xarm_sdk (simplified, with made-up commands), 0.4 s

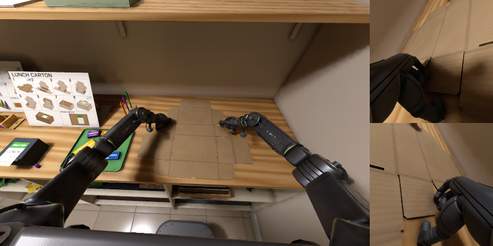R 615 -207 0, 7 7 -99, 65 75 10, 29, tips 12 11 91, 13 69 91, 5 37 63, -8 34 55, -18 33 50. L 621 151 0, 7 -8 -99, -63 77 -11, 29, tips 12 -11 90, 13 -68 92, 5 -37 62, -8 -33 55, -18 -33 50. Base. Head 3 50. Camera 127 4 632, 64 3 -77, 5 -100 0
right.set_servo_cartesian([615.3, -207.3, 0.4, 174.2, 0.5, 139.3])
right.set_gripper_position(306)
right.move_thumb(12.4, 11.1, 90.6)
right.move_index(12.8, 68.7, 91.5)
right.move_middle(5.1, 36.8, 62.6)
right.move_ring(-8.2, 33.9, 55.5)
right.move_little(-18.1, 33.3, 49.7)
left.set_servo_cartesian([620.8, 150.5, 0.3, -173.9, 0.5, -140.8])
left.set_gripper_position(305)
left.move_thumb(12.0, -11.0, 90.4)
left.move_index(12.8, -68.3, 91.5)
left.move_middle(4.9, -36.6, 62.1)
left.move_ring(-8.3, -33.3, 55.0)
left.move_little(-18.2, -33.0, 50.2)
base.move(0.0, 0.0, 0.0)
head.move(3.1, 50.0)

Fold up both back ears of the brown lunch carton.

right.set_servo_cartesian([616.4, -202.4, -2.5, 174.2, 0.4, 139.3])
right.set_gripper_position(319)
right.move_thumb(12.5, 8.9, 90.5)
right.move_index(12.7, 68.7, 91.4)
right.move_middle(5.1, 36.8, 61.8)
right.move_ring(-8.3, 33.3, 56.0)
right.move_little(-17.9, 32.5, 49.2)
left.set_servo_cartesian([622.3, 146.5, -3.4, -173.9, 0.4, -140.8])
left.set_gripper_position(322)
left.move_thumb(13.2, -8.9, 91.4)
left.move_index(13.1, -68.1, 90.9)
left.move_middle(4.9, -36.4, 62.1)
left.move_ring(-8.4, -33.4, 55.6)
left.move_little(-17.8, -32.9, 49.5)
base.move(-0.1, 0.0, 0.0)
